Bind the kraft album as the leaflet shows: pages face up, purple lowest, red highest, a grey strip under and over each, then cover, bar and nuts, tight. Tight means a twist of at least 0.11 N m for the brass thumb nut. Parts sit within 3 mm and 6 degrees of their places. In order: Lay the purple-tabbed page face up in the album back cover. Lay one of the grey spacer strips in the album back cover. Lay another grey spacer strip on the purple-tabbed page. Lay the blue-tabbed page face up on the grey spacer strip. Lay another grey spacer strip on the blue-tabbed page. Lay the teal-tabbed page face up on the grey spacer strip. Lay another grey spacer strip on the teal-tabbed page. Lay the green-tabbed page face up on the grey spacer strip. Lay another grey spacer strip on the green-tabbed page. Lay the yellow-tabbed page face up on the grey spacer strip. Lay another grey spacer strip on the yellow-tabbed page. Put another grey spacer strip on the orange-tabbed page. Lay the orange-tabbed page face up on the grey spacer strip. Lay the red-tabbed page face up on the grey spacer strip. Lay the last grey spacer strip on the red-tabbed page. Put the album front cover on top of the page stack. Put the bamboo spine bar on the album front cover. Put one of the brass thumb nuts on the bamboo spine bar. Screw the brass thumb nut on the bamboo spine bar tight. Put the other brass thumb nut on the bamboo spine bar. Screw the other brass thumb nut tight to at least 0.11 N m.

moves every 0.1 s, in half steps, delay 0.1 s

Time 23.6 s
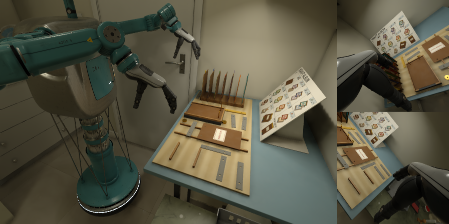C531 R486563365500600500599500485096t515488623i521606624m504606625e402519326 L521550475500600500401500515096t515512623i521394624m504394625e472513548

Re496470503 L500498500e493478501
Re496474503 Le495480502
Re497476501 Le495482502
Re497478501 Le496484500
Re499480502 Le496486500
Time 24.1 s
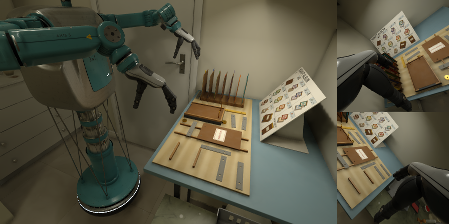C531 R485563365500600500599500485096t515488623i521606624m504606625e401514326 L521550475500600500401500515096t515512623i521394624m504394625e471509548

Re499482502 Le496486500
hold
R500498500e499486502 Le497488501
Re498482499
Re500486500 L500496500e497488501
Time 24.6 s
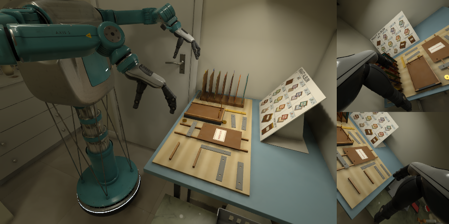C531 R485563365500600500599500485096t515488623i521606624m504606625e401510327 L521551475500600500401500515096t515512623i521394624m504394625e470506548

hold
Re500494500 Le497492501
hold
R500498500
hold
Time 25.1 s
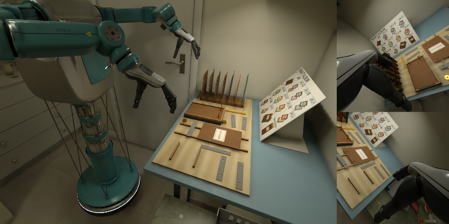C531 R486563365500600500599500485096t515488623i521606624m504606625e401507327 L521550475500600500401500515096t515512623i521394624m504394625e470504548

hold
hold
B502499502
B510497510
B522493521
B535489534
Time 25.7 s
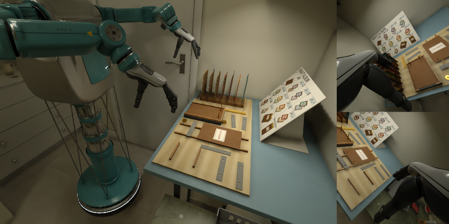C531 R487562365500600500599500486096t515488623i521606624m504606625e404507326 L521550476500600500401500514096t515512623i521394624m504394625e470504548

B546486544
B554484551
B558483555
B559482557
B556483554
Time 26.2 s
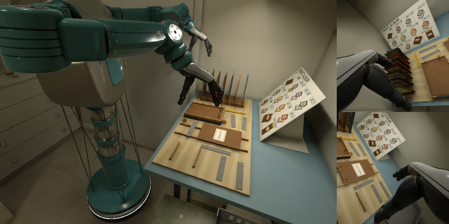C531 R532563376500600500600500505096t515488623i521606624m504606625e462507322 L544550491500600500400500495096t515512623i521394624m504394625e481504553

B551485549
B542488541
L496498503 B531491531
B518494518
hold
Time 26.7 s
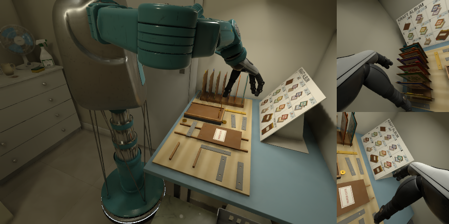C531 R565563390500600500598500520096t515488623i521606624m504606625e498507325 L560551506500600500402500480096t515512623i521394624m504394625e486504557

hold
hold
hold
hold
hold
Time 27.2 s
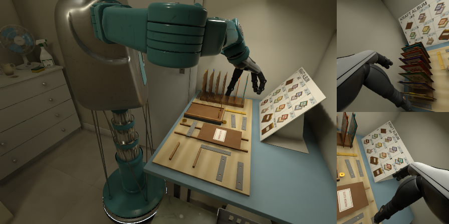C531 R566562391500600500598500521096t515488623i521606624m504606625e500507325 L560550507500600500402500479096t515512623i521394624m504394625e486504557

hold
hold
hold
hold
Rm500497500
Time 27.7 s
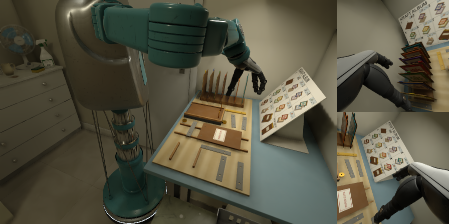C531 R566563391500600500598500521096t515488623i521606624m504606625e500507325 L560550507500600500402500479096t515512623i521394624m504394625e486504557

Ri498500500m500480498
Ri496500500m500453483
Ri495500500m502445459
Rm502463455
Ri498500500m502486469
